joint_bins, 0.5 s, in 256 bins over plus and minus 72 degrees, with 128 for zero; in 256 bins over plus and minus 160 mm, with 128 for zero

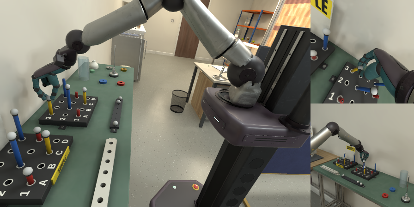R joints 24 57 26 70 -35 21 13, 740 -79 953, 0 0 -100, 100 -1 0, 9, tips 15 34 124, 25 57 125, 7 58 125, -10 43 56, -22 42 50. Torso joints 740. Base. Camera 455 516 1283, -17 -87 -47, -98 11 15

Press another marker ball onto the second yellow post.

128 127 128 128 128 128 128 0 127 123 130 128 131 130 128 130 129 128 128 128 128 128 128 128 128 128 128
